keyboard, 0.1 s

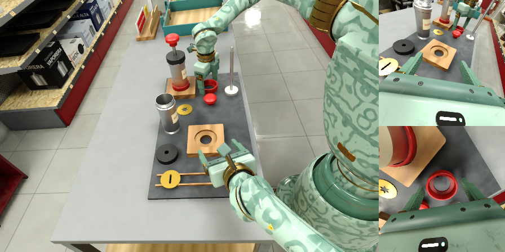R 6 590 765, 1 100 0, 56 0 83, 90. L 15 527 387, -27 37 89, 96 0 29, 90. Base. Camera 1383, -9 73 67, 99 12 0

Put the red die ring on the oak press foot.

R> f1 s1 x31
